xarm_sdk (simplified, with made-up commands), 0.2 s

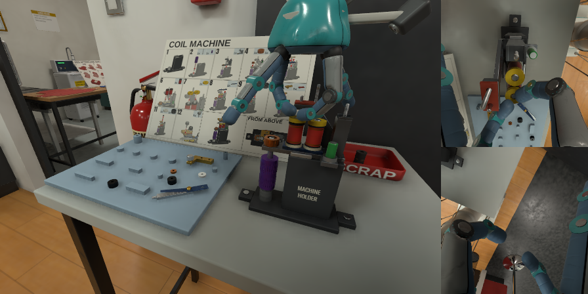R 403 -240 244, 0 -1 -100, -34 -94 1, 30, tips 0 -21 111, 94 0 111, 0 22 111, -93 0 111. L 432 38 145, -1 -1 -100, -69 -72 1, 7, tips 0 10 111, 96 0 109, 0 -10 111, -96 0 109. Base. Head 22 24. Camera 162 35 216, 85 34 -41, 37 -93 0
right.set_servo_cartesian([403.4, -239.7, 244.5, 179.7, 0.0, -19.7])
right.set_gripper_position(201)
right.move_thumb(0.0, -21.5, 111.1)
right.move_index(93.7, 0.0, 110.8)
right.move_middle(0.0, 21.8, 111.2)
right.move_ring(-93.3, 0.0, 111.1)
left.set_servo_cartesian([431.9, 37.9, 145.2, 179.3, -0.2, -44.0])
left.set_gripper_position(47)
left.move_thumb(0.0, 9.9, 111.2)
left.move_index(96.0, 0.0, 108.7)
left.move_middle(0.0, -10.5, 111.2)
left.move_ring(-95.6, 0.0, 108.9)
base.move(0.0, 0.0, 0.0)
head.move(22.0, 24.1)

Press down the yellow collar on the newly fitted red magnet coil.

right.move_thumb(0.0, -21.7, 111.1)
right.move_index(96.8, 0.0, 107.8)
right.move_middle(0.0, 21.9, 111.1)
right.move_ring(-96.5, 0.0, 108.0)
left.set_servo_cartesian([431.8, 37.3, 139.8, 179.3, -0.1, -44.0])
left.move_thumb(0.0, 10.1, 111.3)
left.move_index(96.6, 0.0, 108.8)
left.move_middle(0.0, -10.7, 111.0)
left.move_ring(-96.4, 0.0, 109.2)
base.move(0.1, 0.0, 0.0)
